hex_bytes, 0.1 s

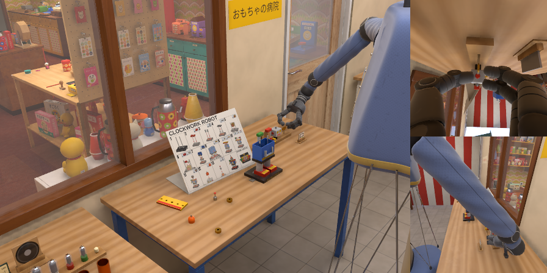R 410 935 2102, -58 58 -57, 70 0 -71, 16, tips 0 -20 159, 15 19 160, -15 19 160. Base. Camera 1000, -2 42 91, 100 5 0

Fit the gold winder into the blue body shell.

8217F88568058077F9E52800800800800800800800800800800800800
